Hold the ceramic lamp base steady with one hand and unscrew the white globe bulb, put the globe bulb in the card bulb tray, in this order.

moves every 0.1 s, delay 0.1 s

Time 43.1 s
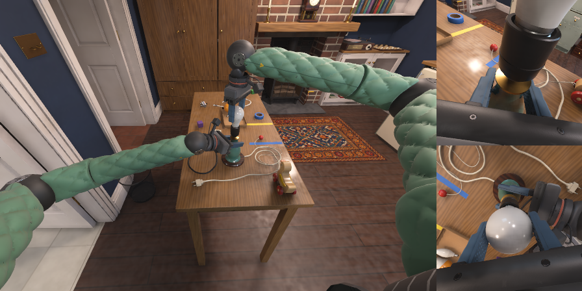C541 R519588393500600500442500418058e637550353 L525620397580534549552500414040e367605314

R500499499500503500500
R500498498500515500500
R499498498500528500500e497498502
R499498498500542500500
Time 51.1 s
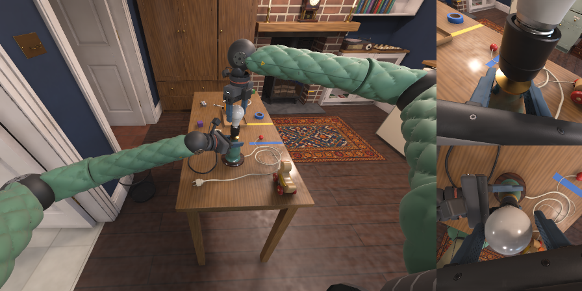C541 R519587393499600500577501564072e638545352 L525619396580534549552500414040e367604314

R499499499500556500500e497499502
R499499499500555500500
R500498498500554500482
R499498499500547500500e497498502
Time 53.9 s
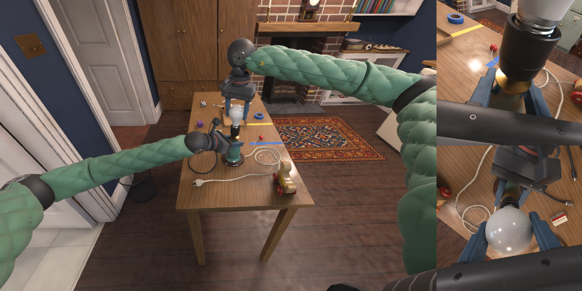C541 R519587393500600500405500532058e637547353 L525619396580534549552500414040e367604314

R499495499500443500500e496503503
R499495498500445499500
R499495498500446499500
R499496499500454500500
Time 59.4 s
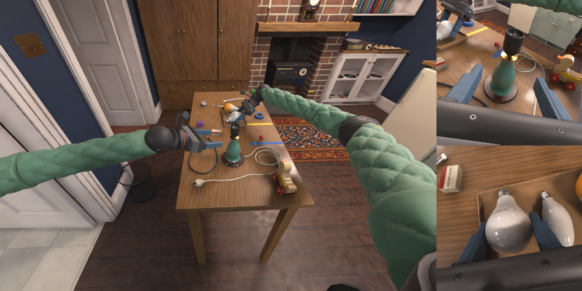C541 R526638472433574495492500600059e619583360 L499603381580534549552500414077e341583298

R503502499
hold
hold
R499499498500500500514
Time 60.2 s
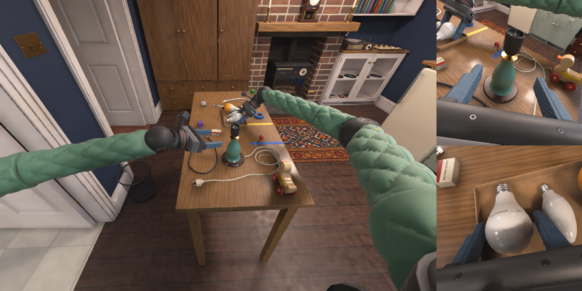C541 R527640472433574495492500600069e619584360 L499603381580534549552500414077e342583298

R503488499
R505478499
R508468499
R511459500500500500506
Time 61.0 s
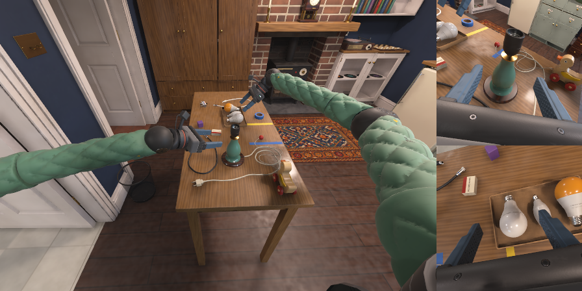C541 R535615472433574495493500600084e625574359 L499603381580534549552500414077e341583298

R506476499
R503485499
R501493499
R500497499
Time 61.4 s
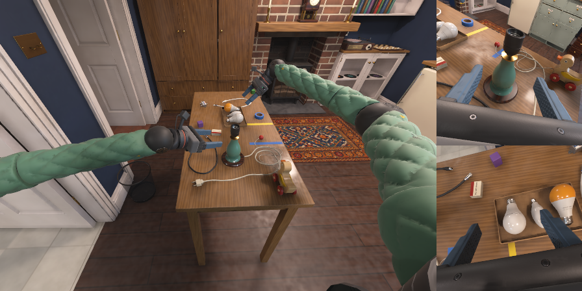C541 R537606472433574495492500600088e626570359 L499603381580534549552500414077e341583298

hold
hold
hold
hold
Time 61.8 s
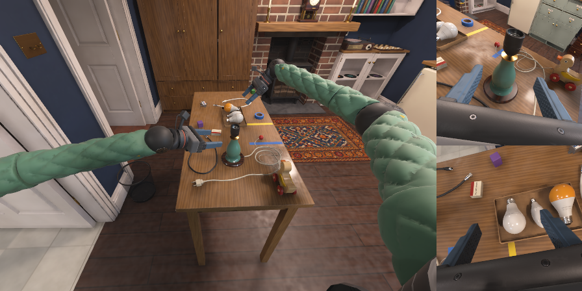C541 R537606472433574495492500600088e626570359 L499603381580534549552500414077e341583298

hold
hold
hold
hold
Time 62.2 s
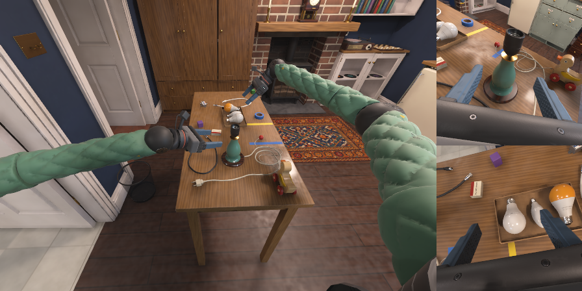C541 R538606472433574495492500600088e626570359 L499603381580534549552500414077e341583298

done
